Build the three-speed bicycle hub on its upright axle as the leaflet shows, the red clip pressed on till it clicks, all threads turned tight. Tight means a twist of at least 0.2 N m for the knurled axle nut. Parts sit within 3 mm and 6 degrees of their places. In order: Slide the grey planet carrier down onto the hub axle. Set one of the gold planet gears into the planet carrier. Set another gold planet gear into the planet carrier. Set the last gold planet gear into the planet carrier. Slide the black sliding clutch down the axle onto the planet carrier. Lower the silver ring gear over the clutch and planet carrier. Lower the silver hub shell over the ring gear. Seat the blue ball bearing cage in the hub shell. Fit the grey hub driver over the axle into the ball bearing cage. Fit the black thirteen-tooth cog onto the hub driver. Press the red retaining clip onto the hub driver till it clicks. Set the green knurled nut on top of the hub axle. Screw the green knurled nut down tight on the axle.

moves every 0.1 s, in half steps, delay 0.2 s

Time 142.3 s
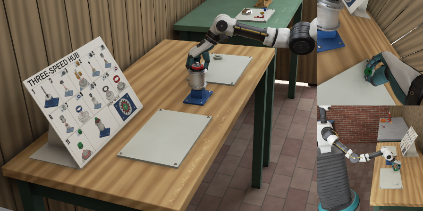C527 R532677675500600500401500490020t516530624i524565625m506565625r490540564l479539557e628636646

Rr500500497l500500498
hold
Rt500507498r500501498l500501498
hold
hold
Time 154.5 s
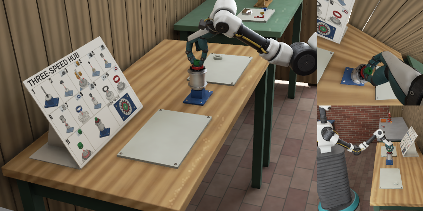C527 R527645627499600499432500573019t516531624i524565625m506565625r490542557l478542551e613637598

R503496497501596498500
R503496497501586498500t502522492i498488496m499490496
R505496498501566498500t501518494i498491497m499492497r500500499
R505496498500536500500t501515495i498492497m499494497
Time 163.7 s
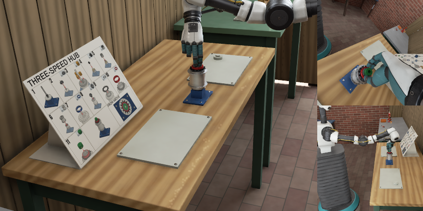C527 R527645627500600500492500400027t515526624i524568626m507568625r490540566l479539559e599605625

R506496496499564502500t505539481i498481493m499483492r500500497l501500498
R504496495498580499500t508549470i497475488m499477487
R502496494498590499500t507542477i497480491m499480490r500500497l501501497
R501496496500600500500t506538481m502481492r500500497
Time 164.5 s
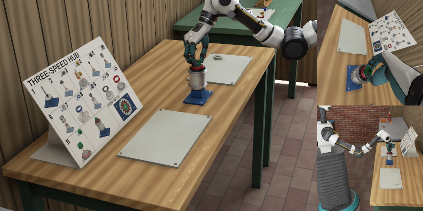C527 R527646627500600500413500450016t515532624i525562625m506563625r490540561l479540555e614635625

R503496497501610498500t503510497i499495498m500494498l500501498
R503496499501610498500t503508498i499496499m500496498r500501498l500501498
R503496499501610496500t502505499i499497499m500497499r500501498
R503496497503610497500m500496498r499502499
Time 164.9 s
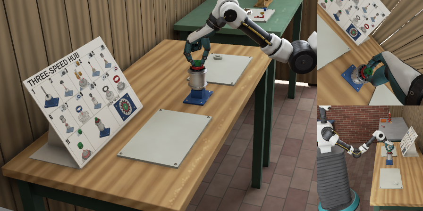C527 R527646627499600499403500524018t514531624i524563625m506564625r490541558l479541553e616641609

R503496497503610497500t501510498i498493498m500494498
R503496497503610499500t501514496i498491497m500492497
R503496497501606498500t501514496l500501500
R505496498501596498500t501513496
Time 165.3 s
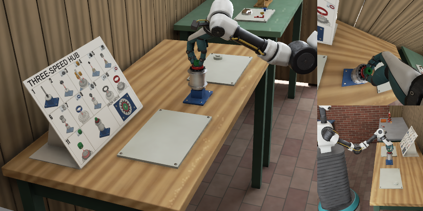C527 R527646627499600499447501585019t515530624i524564625m506565625r490542556l478541551e611634596

R505496498501584498500
R505496498501564498500i499492498r500500499
R505496498500536500500
R505496498500512500500m500494498
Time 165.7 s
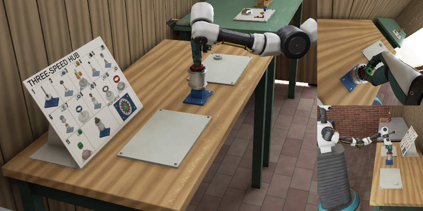C527 R527646627499600500512500599018t516530624i524564625m506564625r489543556l478542551e602619595

Rt501512496
R505496498t501511497i498493498
Rt500509498i498495499m500496499
R505494498498486499500t500504499i499498499m500498499
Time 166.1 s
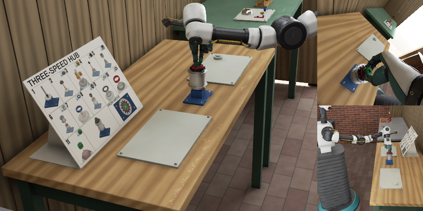C527 R527646627499600500528500596018t516530624i524563625m507564625r490543556l478542551e599613595

R505494498500468500500t500499500i500501500m500501500
R505494498500442500500t500497500i501503500m500503500
R503496497500422500500t499497500i501503500m500504500
R503496499500406500500i500502500
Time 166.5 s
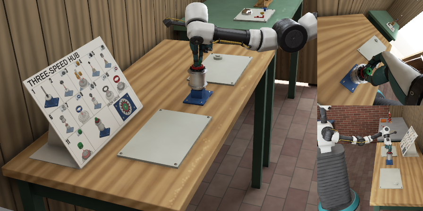C527 R527646627499600500519500598021t517529624i524565625m507564625r490543556l478542551e601617595

R503498499502396501500m500501500
R503498499502390501500r500499501l500499501
R503498499502386501500r500497503l500500503
R503494499502386501500r500498506l501498505
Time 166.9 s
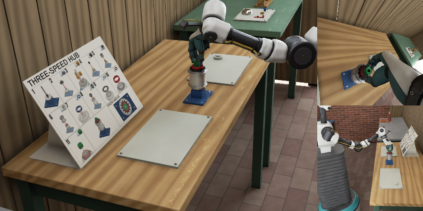C527 R527645627500600499458501591027t516526624i524568626m507568625r490543556l478542551e609632596

R503496499500386500500l501499503
R501496498500384500500t499499500r500500503
R501496498500384500500r500500502l500500502
R503496497500386500500r500500502
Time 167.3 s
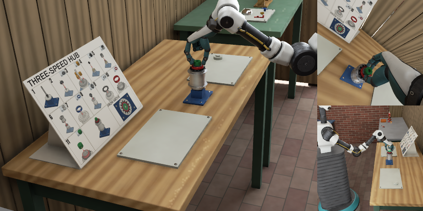C527 R527646627500600500406500534027t516526624i524568626m507568625r490540561l478540556e616640606

R503494499498386499500m500501500r500500502
R503494499498386499500r500500502l500500501
R503496499498390499500r500500502
R503496499497398501500l501500501
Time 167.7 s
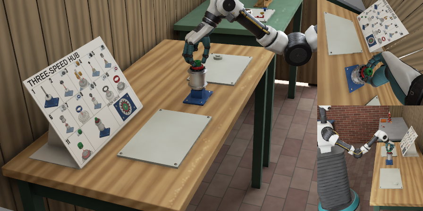C527 R527646627500600501411501455028t515525624i524568626m507568625r490540564l478540557e614636623

R503494499497420501500
R503494499500440500500l501499501
R503496499502450501500
R503496499500452500500
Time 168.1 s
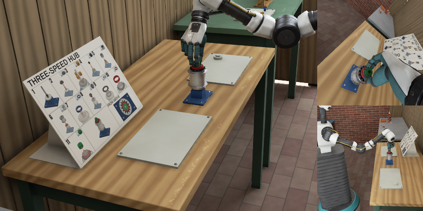C527 R527646627500600499460499408028t515525624i524568626m507569625r490540566l479540558e606621627

R503494497500464500500
R506494496500482500500
hold
hold
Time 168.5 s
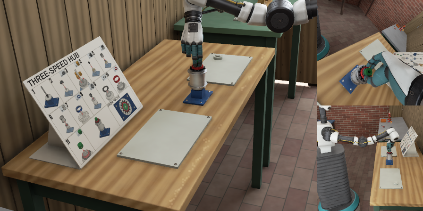C527 R527645627500600499491499400028t515525624i524568626m507569625r490540566l479539559e599606625

hold
R503498497502504501500t500505500i499496500m500496500
R503498497502512501500
R503498497500530500500t500502500i500499500m500498500
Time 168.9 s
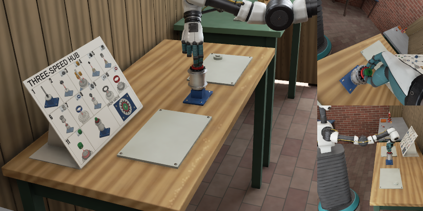C527 R527645627500600499493499400028t515525624i524568626m507569625r490540566l479539559e599605625

R503498497500546500500t501513496i499494498m499496498r500500499l500500499
R505498498500564500500t503525491i499488496m499491496r500500497l500500497
R503496497500578500500t504532487i498485495m499487494
R504496495498590499500t505536483i497483493m499484493r500500497l501501497
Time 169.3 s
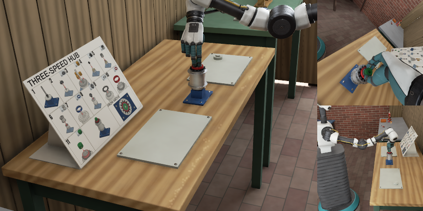C527 R527646627500600500474500403021t515529624i523564625m506565625r490540566l479539559e603615626

R502496494499598502500t506534484m500485493r500500497
R501496496499606502500t506533485i497482493m500484493l501501498
R501496496500610500500t506530487i498484494m500485494r500500497l500500498
R501496496500610500500t505526490i499486496m500488496l500500498
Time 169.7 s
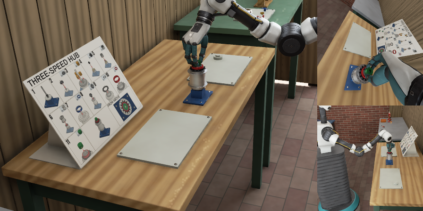C527 R527646627500600500424500435017t513532623i523563625m505564624r490540562l479540555e613632627

R501496498501610498500t505521493i499489497m500490497r500501497l500500498
R501496498501612498500t504516495i498491497m500492497l500501498
R503496499501610498500t503512497i498493498m500494498r500501498
R503496497503610499500t502508498i499495499m500496499r500501499l500501499
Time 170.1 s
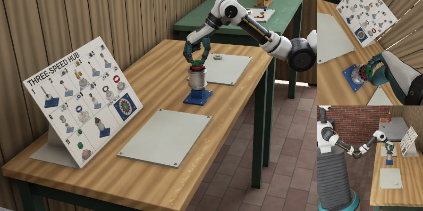C527 R527646627500600499400500506017t514531624i524563625m506565625r490540559l479541553e616641613

R503496497503610497500t502507499i499495499
R503496497503610497500i499494498r500501499
R503496499501610498500t501507498r500501499
R503496497501606498500t501505499i499495499m500497499r500502499
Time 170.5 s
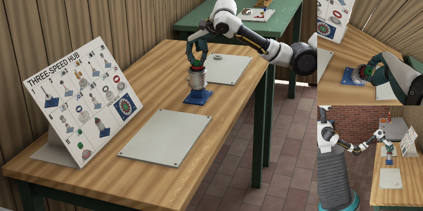C527 R527646627499600499432500573019t515530624i524564626m506565625r490541557l478542551e613637598

R505496498501596498500i499496499r499501500
R503496497501586498500t501507498i499494499m500497499
R505496498501566498500t500507498
R505496498501536498500
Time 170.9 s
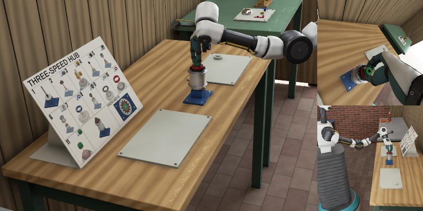C527 R527646627499600499498501600019t516530624i524564626m506565625r490543556l478542551e604623594

Rt500506498i498495498
Rt500505498i498496498m500498499l500500501
Rt499505499r500500501
R505496498t500506499i499496499
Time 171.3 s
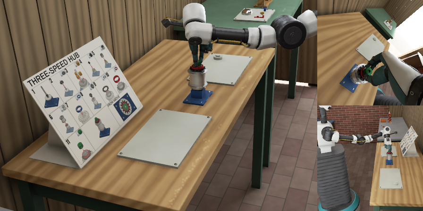C527 R527646627500600500528500596019t516530624i524563626m506564625r489543556l478542551e599612595

R505494498499486502500t500502500i500498500m500499500
R505494498500468500500t500499500i500501500m500501500r500500499l500500499
R503494497500442500500t500497500i500503500m500503500
R503494497500422500500m500504500
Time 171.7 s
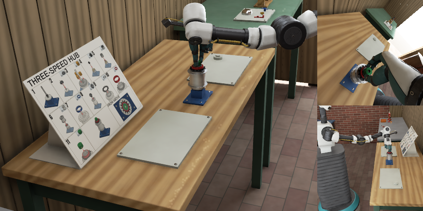C527 R527646627500600500525500597020t516529624i524564625m506564625r490543557l478542552e600614595

R503496499499406502500
R503498499500396500500m500501500
R503498499502388501500
R503496499502386501500i500501500r500499502l501500501
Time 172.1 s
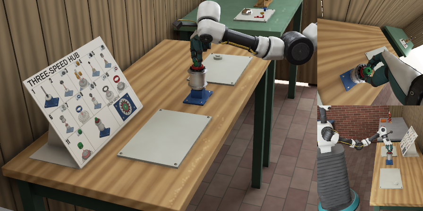C527 R527645627500600499476501597027t516526624i524568626m506568625r490542556l477542551e607628595

R503496499501386503500
R503496499499386502500t499500500l500500501
R503496499500386500500r500500503l501498505
R501494498500386500500r500500504l500499504
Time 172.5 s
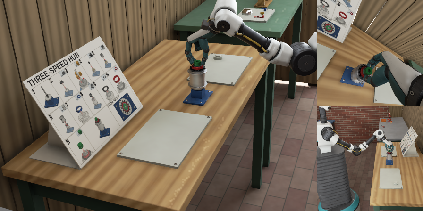C527 R527646627500600500414500551027t516526624i524568626m506568625r490542558l478542552e615639602

R501496498500386500500l500499502
R503496499500386500500r500500502l500500502
R503496499498388499500t500499500r500500502
R503496499498388499500r500500502
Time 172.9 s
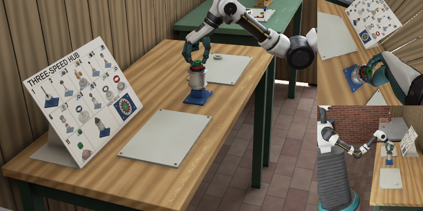C527 R527645627500600501404500474027t515526624i524568626m506568625r490541562l478540556e616638619

R503494499498398499500r500500502l501500501
R503494497498422499500r500500502l501500501
R503494499500440500500
R503496499500448500500r500499501l500499501
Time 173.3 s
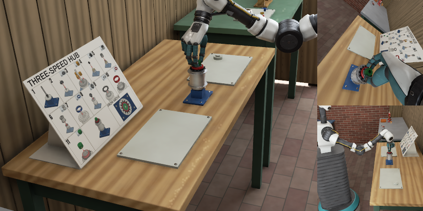C527 R527646627500600500449500414028t515525624i524568626m506568625r490541564l478540558e608624627

R503496499500452500500r500499501
R503496497500466500500
R505496498500482500500l501500501
hold
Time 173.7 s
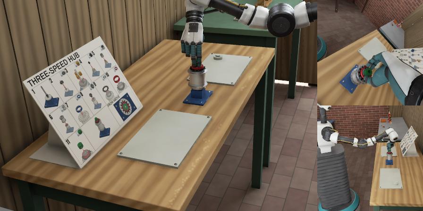C527 R527646627500600500485500401028t515525624i524568626m506568625r490541566l478539559e600609625

hold
R505496498502506501500t500503500i500497500m500498501
R505498498502512501500t500505500i500495500m500496501
R503500497500530500500t500507499i500496499m500498499
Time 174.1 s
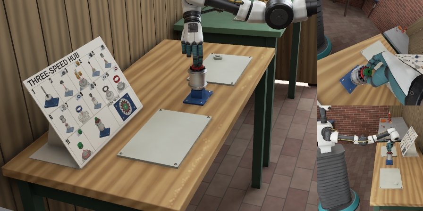C527 R527645627500600499493499400028t515525624i524568626m506568625r490540566l479539560e599604624

R503498497499546502500t502525491i498488496m499490495r500500498l500500498
R505498498500564500500t503529488i498487495m499488494r500500497
R504496495500578500500t505533485i498485494m499485493r500500497l501500497
R502496494500590500500t506538481i497481493m500482492r500500497
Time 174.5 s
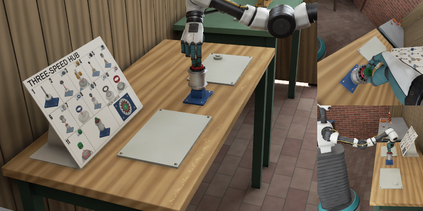C527 R527646627500600500475500403019t514530624i524563625m506564624r490540566l479539559e603615626

R502496494499598502500t506536482i497482493m500483492r500500497l501500498
R502496494500606500500t506533484i497484494m500484493r500500497l500500498
R501496496500610500500t507528488i498487496m499487495r500500497l500500498
R501496496500610500500t506522492i498490497m499490496l500500498
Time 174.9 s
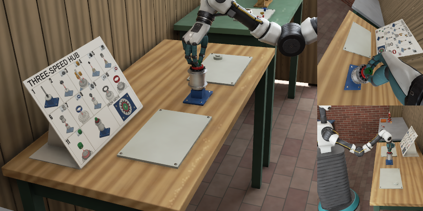C527 R527646627500600500424500435017t513532623i524562624m506564624r490540562l479539556e613632626

R501496496500610500500t505517494i498492497m500492497r500501497l500501498
R501496498501610498500t504512496i499494498m500495498l500501498
R501496498501610498500t503509498i499495499m500496499l500501498
R503496499503610499500t503511497i499493498m500494498r500501499
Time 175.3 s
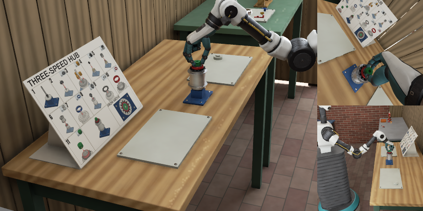C527 R527646627500600499400500506018t514532623i524564625m506565624r490540559l479540553e617641613

R503496497503610499500t503520493i498488496m500490496l500501499
R503496499503610497500t503524491i498486495m500488495r500501499
R503496499501610498500t503526490i497484495m500486495r499501499
R503494499501608498500r499501499
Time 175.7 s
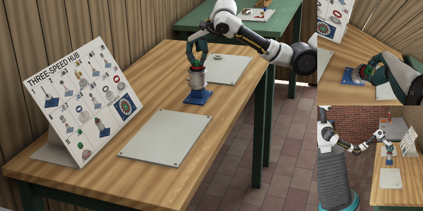C527 R527646627499600499432500573018t516531624i524564625m506565624r490541557l478541551e613637598

R503494497501596498500t502526490m500488495
R503496497500584500500t502524491i498487496m499489496
R505496498500566500500t501518494i499490497m500492497
R505496498500536500500t500514496i499492498m500494498r500501500
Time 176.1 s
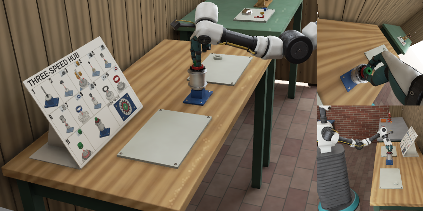C527 R527646627500600500498500600017t516531624i523564625m506563625r490542556l478541551e604623594

Rt500512497i499493498m500496499
Rt499509498i499495499m500497499
R505496498t499507498i499496499m500498499
Rt499505499i499497499m500499499
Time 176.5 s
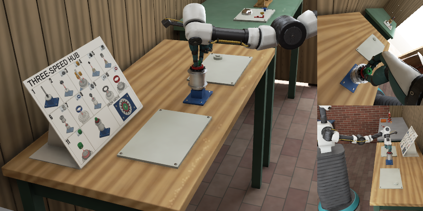C527 R527646627500600500528500596018t516530624i524564625m506564625r490543556l478542551e599612595

R505496498500484500500t500502500i500499500m500499500
R505494498500468500500t500499500i500501500m500501500
R503494497500442500500t500498500i500503500m500503500
R503494499499422502500t499497500i500503500m500504500
R503498499499406502500
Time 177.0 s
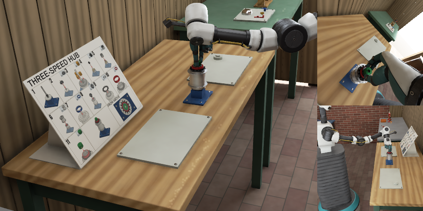C527 R527646627500600500519500598021t517528625i524565626m506564625r490543556l478542551e601617595

R503498499500396500500
R503498499500388500500r500498503l500499501
R503496499502386501500i499500500r500499503l501498505
R503496499502384501500
